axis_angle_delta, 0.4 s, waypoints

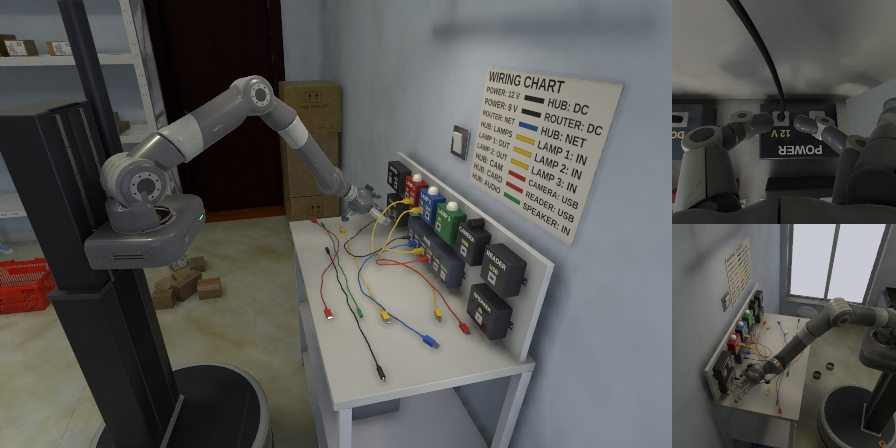R 753 418 50, 77 17 -62, -18 98 5, 24, tips 0 -25 158, 30 125 157, 0 23 160, -30 123 158. Camera 507 -860 671, 4 89 -45, 100 -4 -1

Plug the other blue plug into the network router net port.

position: -1.5 -0.5 2.3; rotation: -0.15 0.97 0.17 8.9; gripper: 2.2; thumb: 0.0 0.2 0.0; index: 0.0 0.0 0.0; middle: 0.0 -0.1 0.0; ring: 0.0 0.2 -0.2
